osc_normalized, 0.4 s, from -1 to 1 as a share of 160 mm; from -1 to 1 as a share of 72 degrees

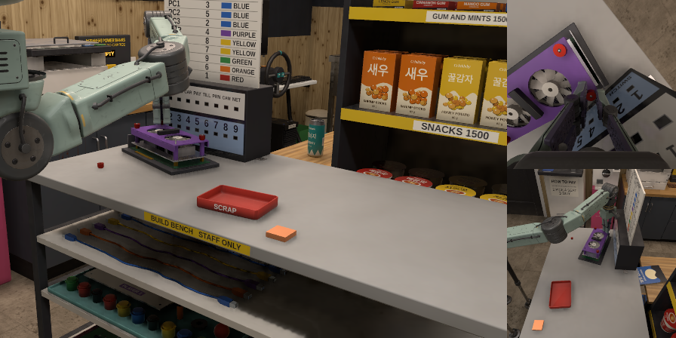R 785 341 94, 4 1 -100, 62 79 3, 13. Base. Camera -123 -876 400, 69 66 -29, 70 -72 4

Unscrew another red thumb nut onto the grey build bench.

[-0.002, 0.002, 0.000, -0.027, -0.004, 0.714, 0.86, 0.000, 0.000, 0.000]
